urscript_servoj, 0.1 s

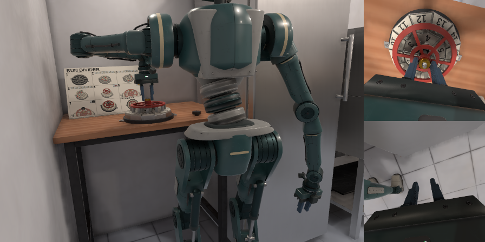R joints -8 28 -58 20 17 16 -138, 77 -428 442, 24 2 -97, 7 -100 0, 30. L joints 94 62 -99 121 -91 84 -114, 383 249 983, -1 -1 -100, -13 99 -1, 33. Torso joints 441. Base. Camera -830 315 1131, 96 -18 -22, -20 -98 -4
servoj([-0.1379, 0.4911, -1.0201, 0.3542, 0.2936, 0.2829, -2.4036]) # right
rq_move(185) # right
servoj([1.6354, 1.0885, -1.7350, 2.1093, -1.5891, 1.4610, -1.9928]) # left
rq_move(179) # left
set_torso([0.441])
set_base([0.000, 0.000, 0.0000])

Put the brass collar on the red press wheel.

servoj([1.6363, 1.0886, -1.7347, 2.1093, -1.5885, 1.4621, -1.9929]) # left
rq_move(159) # left
set_base([0.000, 0.000, 0.0003])
